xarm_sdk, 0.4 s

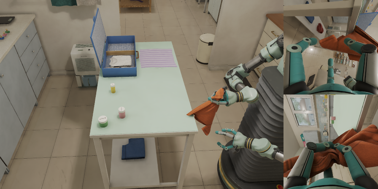R 517 -4 953, 99 0 -11, -10 49 -86, 1, tips 0 0 139, -7 8 142, -7 -13 142. L 450 119 779, 70 -63 -34, 55 18 81, 80, tips 0 48 147, 42 -24 146, -41 -24 147. Base. Camera 944 952 1855, -2 -75 -66, -100 4 -1
right.set_servo_cartesian([517.2, -4.5, 953.2, -97.3, 29.4, -93.6])
right.set_gripper_position(8)
right.move_thumb(0.0, -0.5, 139.3)
right.move_index(-7.0, 7.5, 141.6)
right.move_middle(-7.4, -13.4, 141.9)
left.set_servo_cartesian([450.5, 118.7, 778.9, 112.7, 28.2, 59.4])
left.set_gripper_position(479)
left.move_thumb(0.0, 47.9, 146.7)
left.move_index(41.7, -24.4, 146.2)
left.move_middle(-41.4, -24.3, 146.6)
base.move(0.0, 0.0, 0.0)

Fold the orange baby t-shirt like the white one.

right.set_servo_cartesian([514.8, -3.6, 955.9, -97.0, 29.9, -93.2])
right.set_gripper_position(227)
right.move_thumb(0.0, 13.5, 128.7)
right.move_index(-28.7, -17.2, 113.6)
right.move_middle(30.1, -17.0, 111.8)
left.set_servo_cartesian([429.1, 99.9, 755.4, 112.8, 28.3, 65.8])
left.set_gripper_position(481)
left.move_thumb(0.0, 47.3, 146.5)
left.move_index(42.0, -24.6, 146.2)
left.move_middle(-41.3, -24.3, 146.6)
base.move(-0.1, 0.0, 0.0)
